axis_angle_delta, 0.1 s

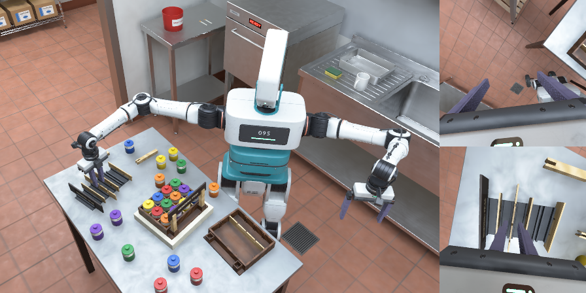R 223 -725 63, 0 0 -100, -86 51 0, 26. L 432 378 249, 0 0 -100, -1 -100 0, 128. Base. Camera 1325 -121 1406, -72 -4 -69, -9 100 4

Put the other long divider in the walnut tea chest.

right position: 0.2 0.1 -1.1
left position: 0.0 0.0 0.0
base: 0.0 0.0 0.0
